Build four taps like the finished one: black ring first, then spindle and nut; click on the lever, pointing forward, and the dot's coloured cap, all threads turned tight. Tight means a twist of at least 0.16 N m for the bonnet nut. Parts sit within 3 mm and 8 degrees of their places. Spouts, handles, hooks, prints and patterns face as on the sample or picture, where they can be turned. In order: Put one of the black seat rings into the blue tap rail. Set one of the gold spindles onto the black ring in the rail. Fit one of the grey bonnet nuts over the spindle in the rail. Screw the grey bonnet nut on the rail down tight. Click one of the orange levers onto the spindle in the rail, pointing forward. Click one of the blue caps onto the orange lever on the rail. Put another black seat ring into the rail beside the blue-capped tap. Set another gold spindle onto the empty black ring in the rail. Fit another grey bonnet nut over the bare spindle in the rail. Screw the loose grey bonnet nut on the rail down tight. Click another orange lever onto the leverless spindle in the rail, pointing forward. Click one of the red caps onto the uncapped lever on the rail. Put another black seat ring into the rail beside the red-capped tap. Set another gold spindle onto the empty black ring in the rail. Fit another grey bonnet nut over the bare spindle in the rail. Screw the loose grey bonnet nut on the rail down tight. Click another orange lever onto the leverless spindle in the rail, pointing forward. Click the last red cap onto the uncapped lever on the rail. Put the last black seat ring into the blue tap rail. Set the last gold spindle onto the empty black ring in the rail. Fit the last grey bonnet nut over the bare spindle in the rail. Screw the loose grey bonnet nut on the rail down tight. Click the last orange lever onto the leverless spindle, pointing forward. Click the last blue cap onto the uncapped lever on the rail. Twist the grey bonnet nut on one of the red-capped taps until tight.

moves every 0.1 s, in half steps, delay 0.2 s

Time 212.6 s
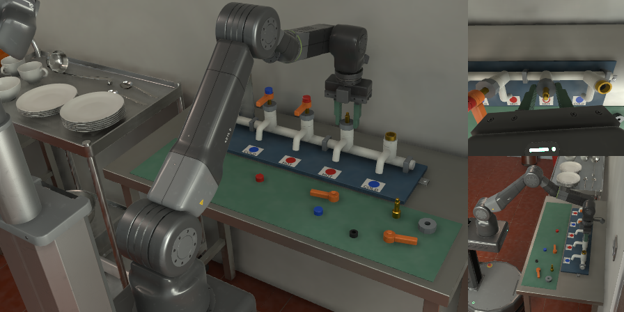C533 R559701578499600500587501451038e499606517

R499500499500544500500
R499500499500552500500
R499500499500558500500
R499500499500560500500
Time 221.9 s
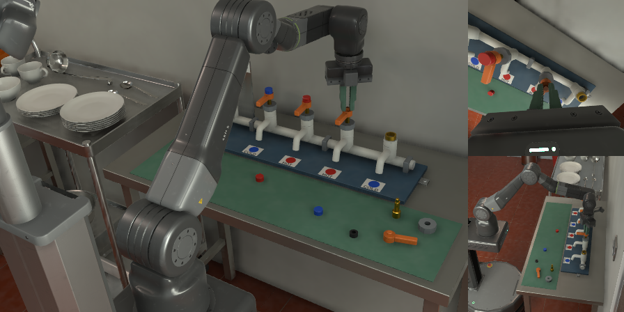C533 R559689578500600501600500501011e497602514

R499542499
R499546499
hold
R499522499
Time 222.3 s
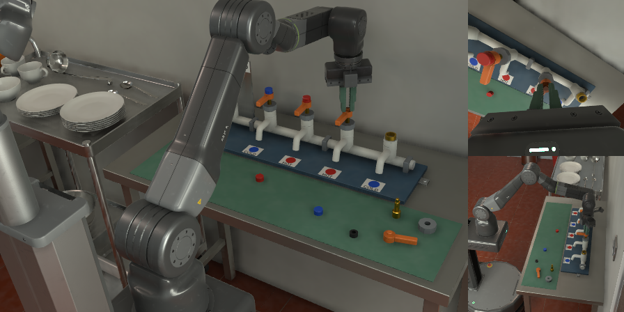C533 R559690578501600501600499501011e498602514

R499500499
R499494499
hold
R499494499500500500500
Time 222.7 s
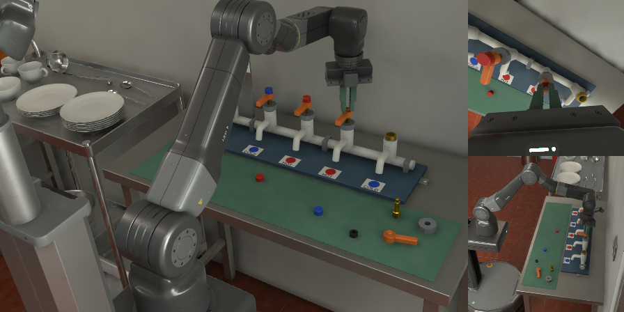C533 R559690578500600500600500501011e498602514

hold
R499494499500500500512
hold
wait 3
R499502499
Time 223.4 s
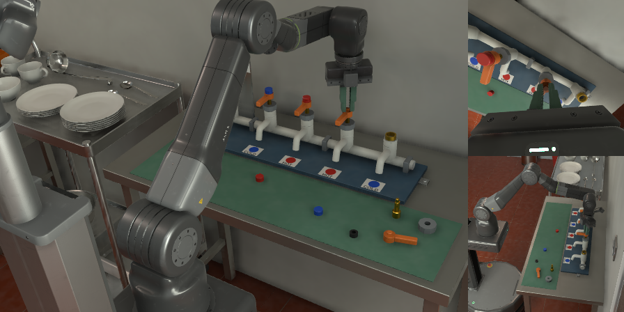C533 R559689578500600500600500501023e497602514

hold
hold
hold
R493480496
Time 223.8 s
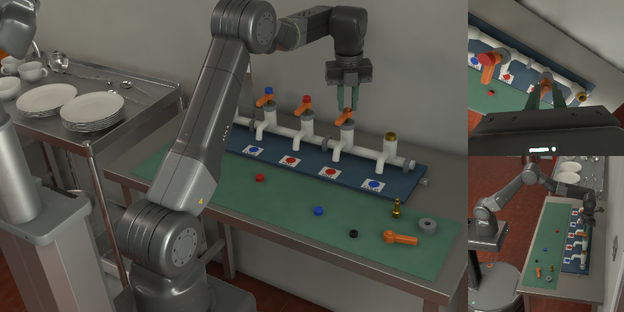C533 R559689578500600500600500501023e498602514

R480466491500502500500
R447472482500512500500
R416494473500522500512
R399516467500528500500
